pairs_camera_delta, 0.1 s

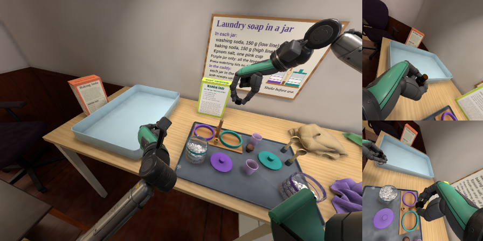R 199 -75 434, -6 77 64, -67 -50 55, 14, tips 15 30 124, 24 58 126, 6 59 126, -10 43 56, -22 42 51. L -73 25 468, 35 -23 91, 92 28 -28, 0, tips 16 -37 122, 17 -53 123, 6 -46 61, -10 -43 55, -22 -42 51. Base. Head -24 33. Camera 505, 5 -77 -64

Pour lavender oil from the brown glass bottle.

R: position x=+5 y=-3 z=-1 rotation rx=-0.2 ry=+2.3 rz=+1.7 grip=-13 thumb thumb_x=+2 thumb_y=+12 thumb_z=-3 index index_x=-3 index_y=-9 index_z=-3 middle middle_x=+0 middle_y=-5 middle_z=-2 ring ring_x=+0 ring_y=+0 ring_z=+0 little little_x=+1 little_y=-1 little_z=+1 | L: position x=+0 y=+0 z=+0 thumb thumb_x=+1 thumb_y=-28 thumb_z=-14 index index_x=+4 index_y=+17 index_z=-8 middle middle_x=+0 middle_y=+1 middle_z=+2 ring ring_x=+0 ring_y=+0 ring_z=+0 little little_x=+0 little_y=+0 little_z=+0 | base forward=+0 left=+0 turn_left=+0.0 | head pan=+0.1 tilt=+0.0
